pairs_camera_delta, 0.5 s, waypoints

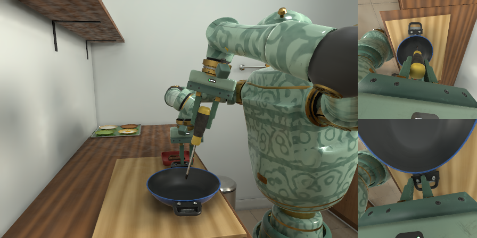R 28 149 827, 2 98 19, -100 3 -6, 20. L 57 7 595, -24 95 21, -95 -27 14, 29. Base. Camera 384, -1 -98 -19

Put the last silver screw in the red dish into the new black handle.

R: position x=-1 y=-16 z=-3 rotation rx=+0.0 ry=+0.0 rz=+0.1 | L: position x=+0 y=+0 z=+0 grip=-10 | base forward=+0 left=+0 turn_left=+0.0
